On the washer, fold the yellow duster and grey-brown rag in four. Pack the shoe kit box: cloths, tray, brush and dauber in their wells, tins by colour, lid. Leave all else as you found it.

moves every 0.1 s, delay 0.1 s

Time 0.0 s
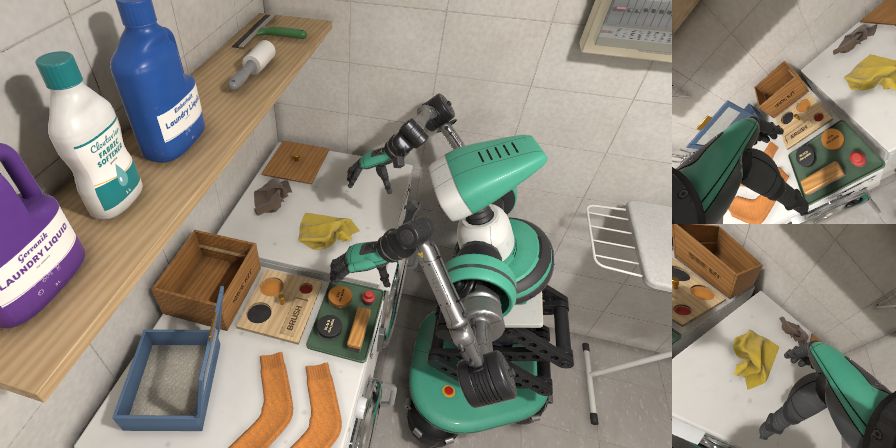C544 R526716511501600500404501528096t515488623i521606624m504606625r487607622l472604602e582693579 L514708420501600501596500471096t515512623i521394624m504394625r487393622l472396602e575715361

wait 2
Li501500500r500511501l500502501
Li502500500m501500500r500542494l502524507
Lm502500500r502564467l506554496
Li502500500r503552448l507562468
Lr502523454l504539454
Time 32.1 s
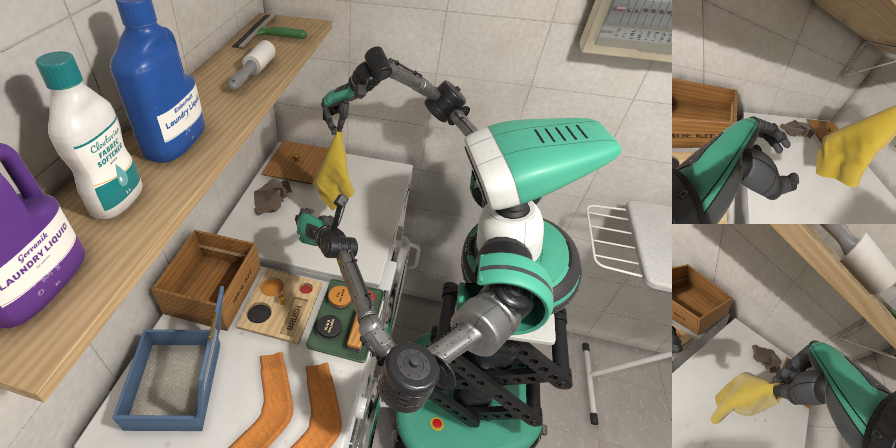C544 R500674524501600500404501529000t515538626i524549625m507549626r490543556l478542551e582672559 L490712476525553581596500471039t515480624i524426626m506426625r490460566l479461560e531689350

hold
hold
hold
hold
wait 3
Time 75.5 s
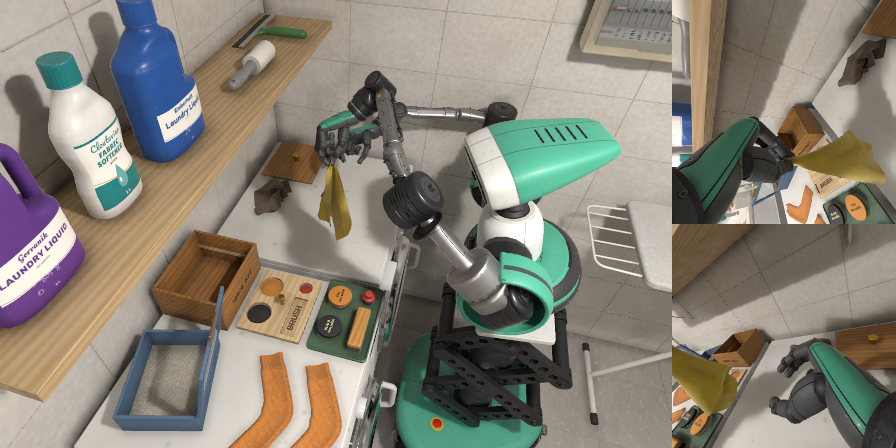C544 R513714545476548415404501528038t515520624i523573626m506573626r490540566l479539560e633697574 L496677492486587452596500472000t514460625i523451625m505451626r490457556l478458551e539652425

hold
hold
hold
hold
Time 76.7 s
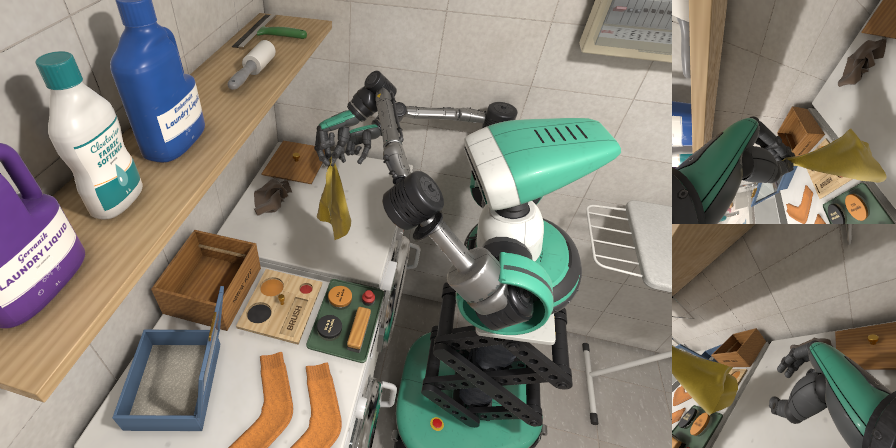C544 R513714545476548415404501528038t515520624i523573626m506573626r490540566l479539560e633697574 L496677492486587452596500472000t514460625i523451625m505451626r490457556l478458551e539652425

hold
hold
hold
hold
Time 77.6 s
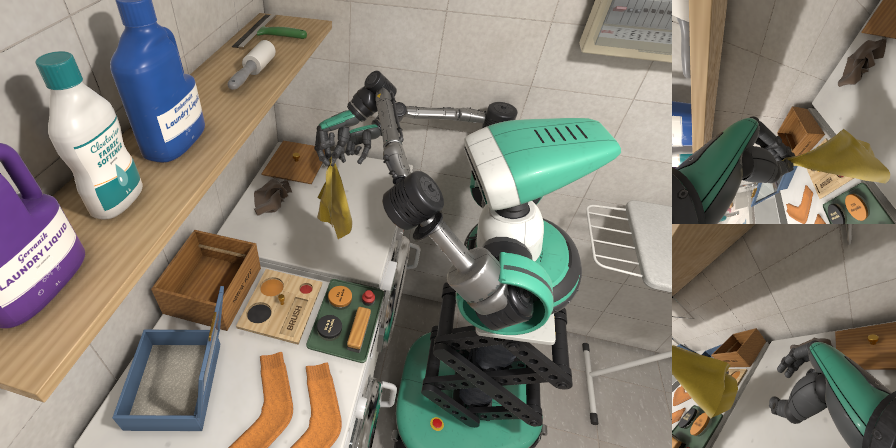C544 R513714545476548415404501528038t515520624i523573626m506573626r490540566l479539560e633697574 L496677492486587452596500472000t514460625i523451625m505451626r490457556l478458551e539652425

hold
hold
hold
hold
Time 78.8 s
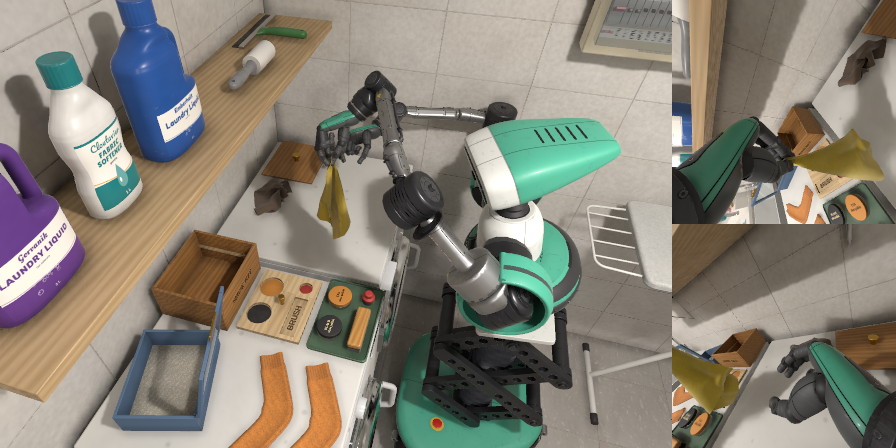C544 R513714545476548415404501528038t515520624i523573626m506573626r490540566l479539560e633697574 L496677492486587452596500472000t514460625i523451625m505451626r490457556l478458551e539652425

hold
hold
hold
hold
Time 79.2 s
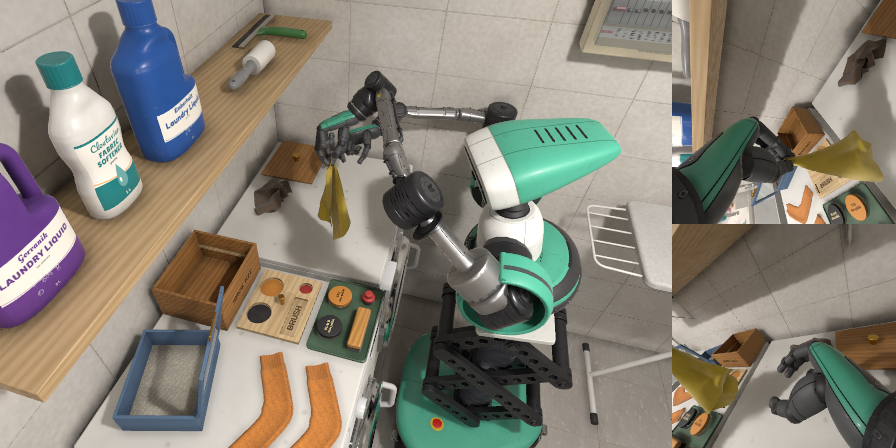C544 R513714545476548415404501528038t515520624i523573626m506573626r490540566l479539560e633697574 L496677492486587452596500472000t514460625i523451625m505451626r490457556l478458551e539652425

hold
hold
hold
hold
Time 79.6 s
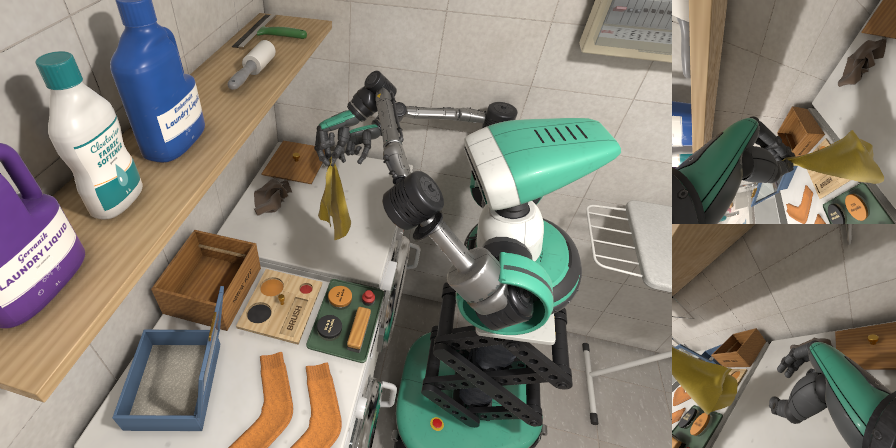C544 R513714545476548415404501528038t515520624i523573626m506573626r490540566l479539560e633697574 L496677492486587452596500472000t514460625i523451625m505451626r490457556l478458551e539652425

hold
hold
hold
hold
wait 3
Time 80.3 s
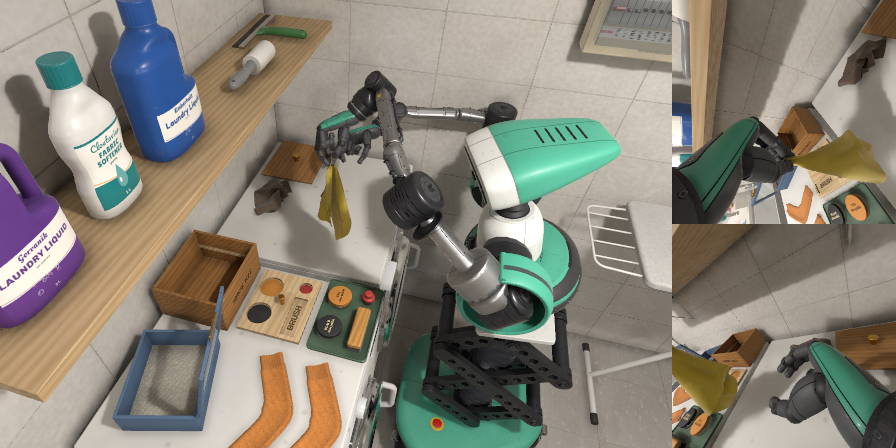C544 R513714545476548415404501528038t515520624i523573626m506573626r490540566l479539560e633697574 L496677492486587452596500472000t514460625i523451625m505451626r490457556l478458551e539652425

Ri500499500m500499500 L500499500500501500500
R499499498t500501500 L500499500500503500500
R498498495 L500499500500507500500
R496497491500498500500 L499500500500512500500
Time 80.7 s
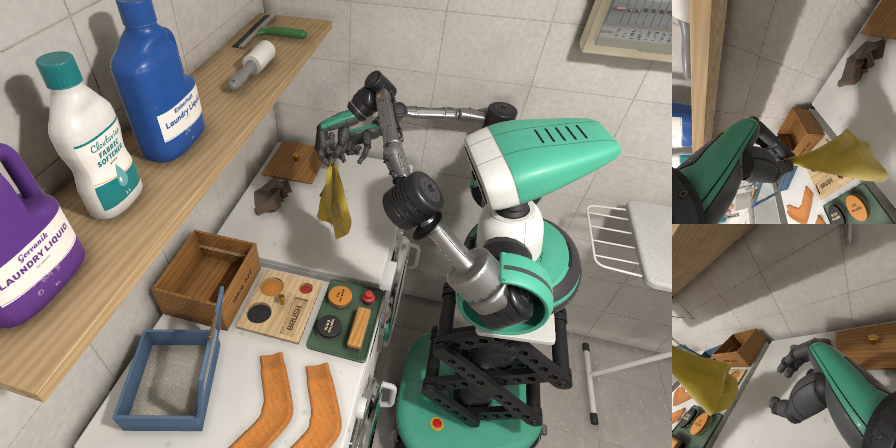C544 R513714545476547415404501528037t515520624i523572626m506572625r490540566l479539560e633697574 L496677492485587453596500470000t514460625i523451625m505451626r490457556l478458551e539652425

R495496488500497500500 L499500499500517500500
R493495486500496500500 L498500499500520500500
R493495484500496500500 L498499499500522500500
R493495484500496500500 L498499500500522500500
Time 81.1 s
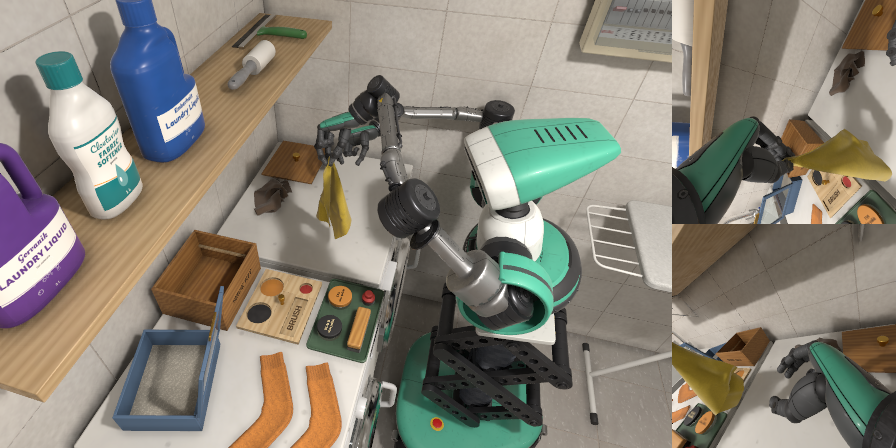C544 R511713540479548415403501525036t515521624i523572626m506572625r490540566l479539560e630696574 L495677492475587457587500451000t514460625i523451625m505451626r490457556l478458551e535652418

R494495484500497500500 L498500500500522500500e490503476
R493495485500497500500 L498500499500522500500
R493495485500496500500 L498499499500522500500
R494495486500496500500e489492501 L498499499501521500500
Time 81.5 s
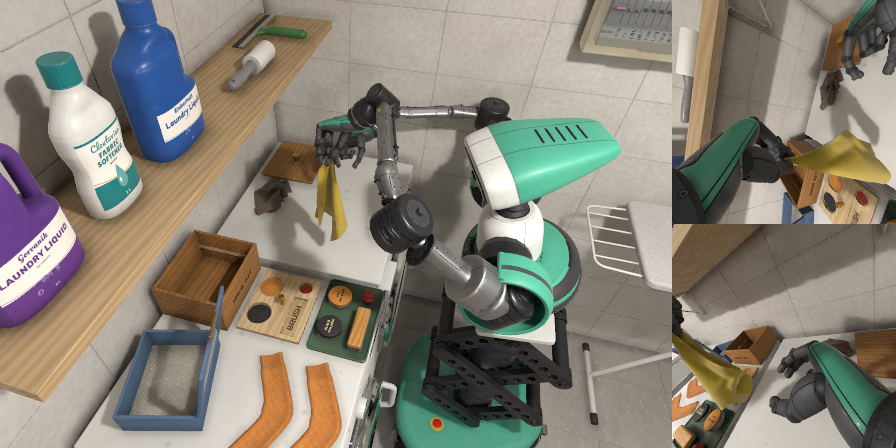C544 R508711534483548414402501520036t515521624i523572626m506572625r490540566l479539560e625693574 L494677493463586466568500427000t514460625i523451625m505451626r490457556l478458551e531653408

R495496487499497500500e491493501 L497500499501519500500
R496496491e493495501 L498499499500515500500
R498499494500499500500e495498500 L499501499500510499500
R499498498e498499500
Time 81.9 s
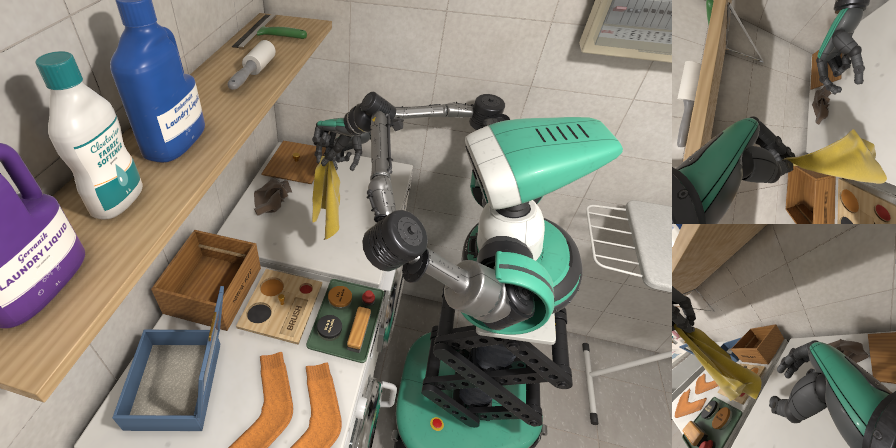C544 R506710529487547413401501515036t515521624i523572626m506572625r490540566l479539560e621691574 L492677493455586477547500412000t514460625i523451625m505451626r490457556l478458551e527657401

Re499499500
hold
hold
hold
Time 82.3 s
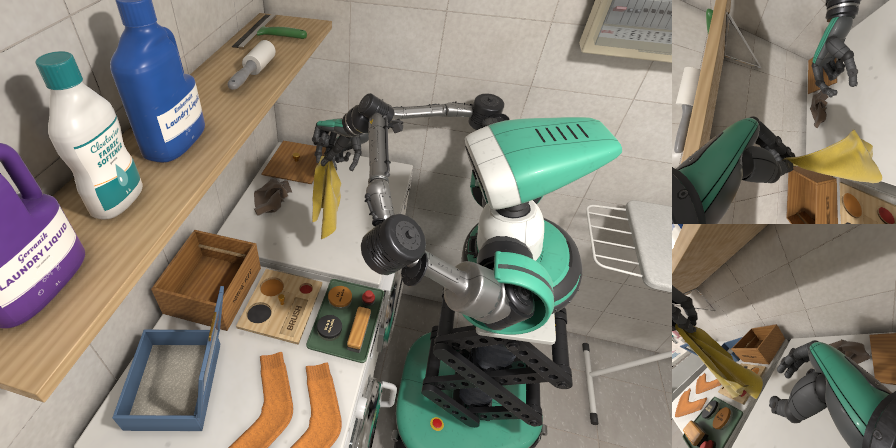C544 R506709528487547413401501515036t515521624i523572626m506572625r490540566l479539560e621691574 L492677493455587479543500410000t514460625i523451625m505451626r490457556l478458551e527657400

hold
hold
hold
hold
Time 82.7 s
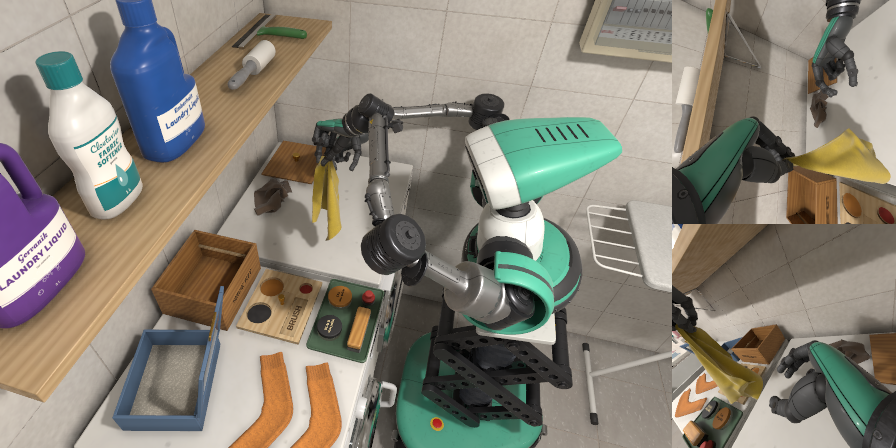C544 R506709528487547413401501515036t515521624i523572626m506572625r490540566l479539560e621691574 L492677493455587479543500410000t514460625i523451625m505451626r490457556l478458551e527657400

hold
hold
hold
hold
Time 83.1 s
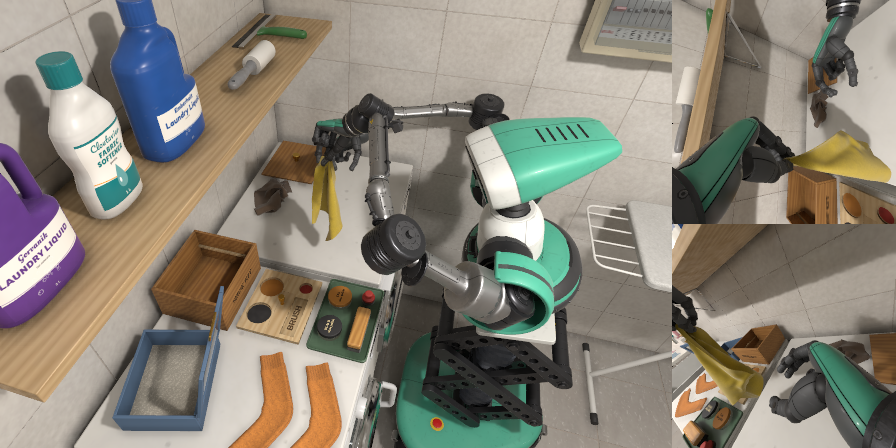C544 R506709528487547413401501515036t515521624i523572626m506572625r490540566l479539560e621691574 L492677493455587479543500410000t514460625i523451625m505451626r490457556l478458551e527657400

hold
hold
hold
hold
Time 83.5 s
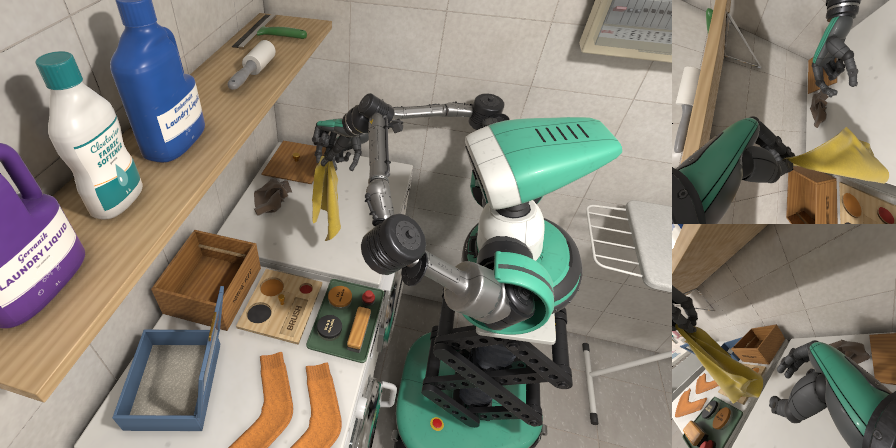C544 R506709528487547413401501515036t515521624i523572626m506572625r490540566l479539560e621691574 L492677493455587479543500410000t514460625i523451625m505451626r490457556l478458551e527657400

hold
hold
hold
hold
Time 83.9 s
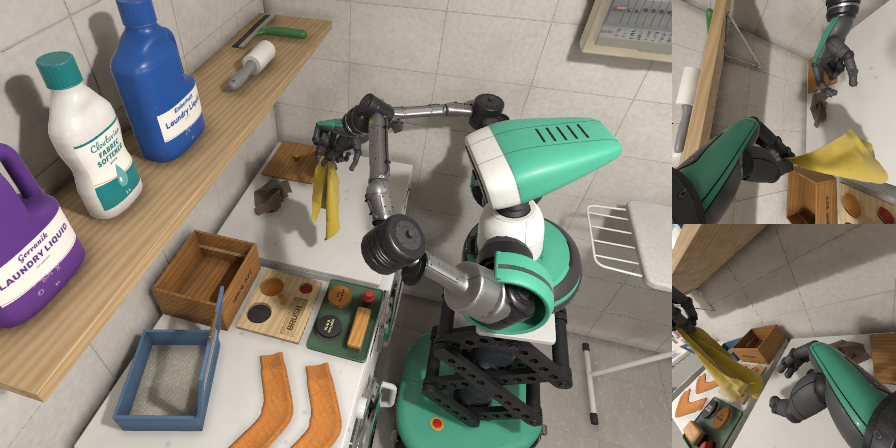C544 R506709528487547413401501515036t515521624i523572626m506572625r490540566l479539560e621691574 L492677493455587479543500410000t514460625i523451625m505451626r490457556l478458551e527657400

hold
hold
hold
hold
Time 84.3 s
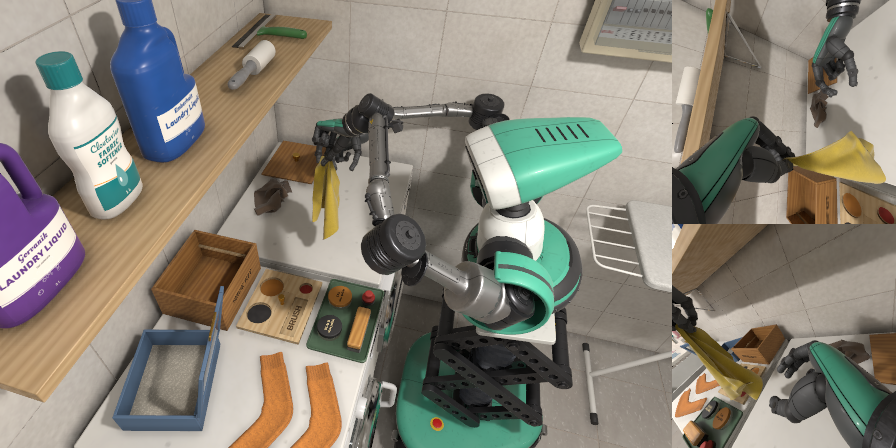C544 R506709528487547413401501515036t515521624i523572626m506572625r490540566l479539560e621691574 L492677493455587479543500410000t514460625i523451625m505451626r490457556l478458551e527657400

hold
hold
hold
hold
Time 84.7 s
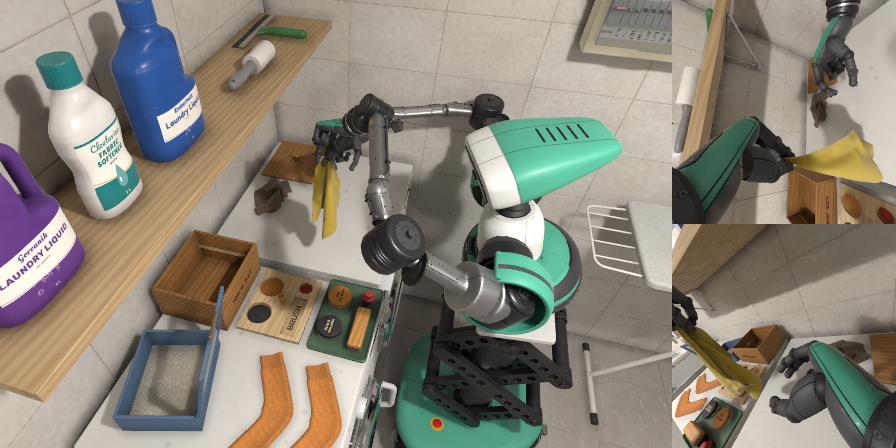C544 R506709528487547413401501515036t515521624i523572626m506572625r490540566l479539560e621691574 L492677493455587479543500410000t514460625i523451625m505451626r490457556l478458551e527657400

hold
hold
hold
hold
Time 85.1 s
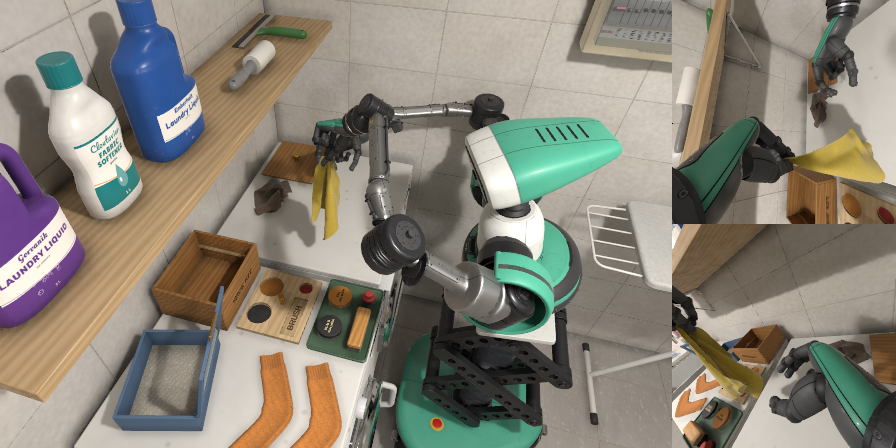C544 R506709528487547413401501515036t515521624i523572626m506572625r490540566l479539560e621691574 L492677493455587479543500410000t514460625i523451625m505451626r490457556l478458551e527657400

hold
hold
hold
hold
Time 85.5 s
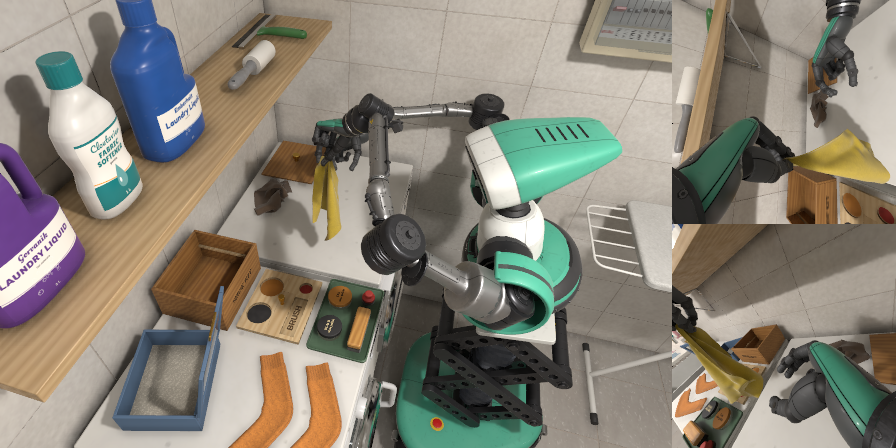C544 R506709528487547413401501515036t515521624i523572626m506572625r490540566l479539560e621691574 L492677493455587479543500410000t514460625i523451625m505451626r490457556l478458551e527657400

hold
hold
hold
hold
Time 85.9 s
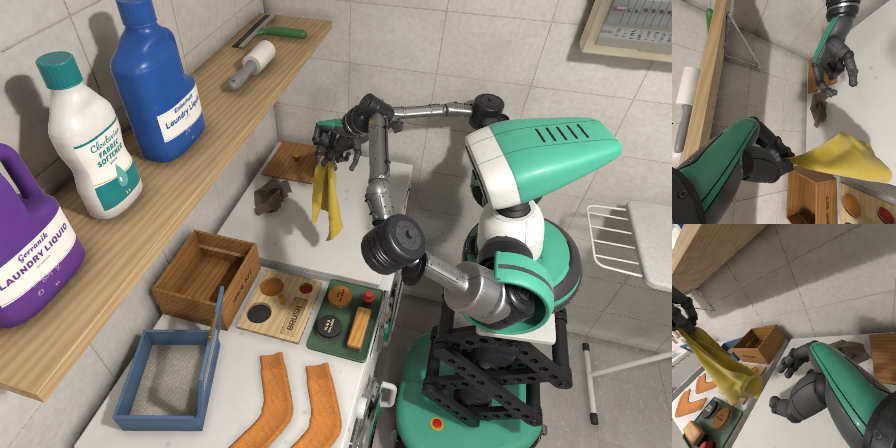C544 R506709528487547413401501515036t515521624i523572626m506572625r490540566l479539560e621691574 L492677493455587479543500410000t514460625i523451625m505451626r490457556l478458551e527657400

hold
hold
hold
hold
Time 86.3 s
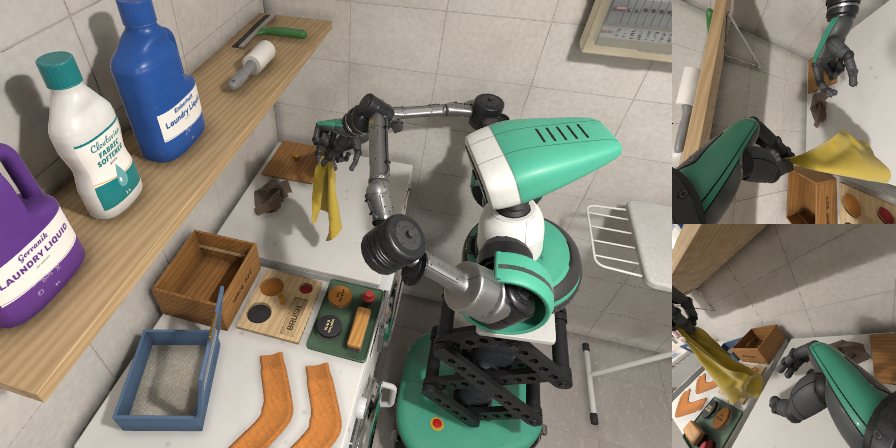C544 R506709528487547413401501515036t515521624i523572626m506572625r490540566l479539560e621691574 L492677493455587479543500410000t514460625i523451625m505451626r490457556l478458551e527657400

hold
hold
hold
hold
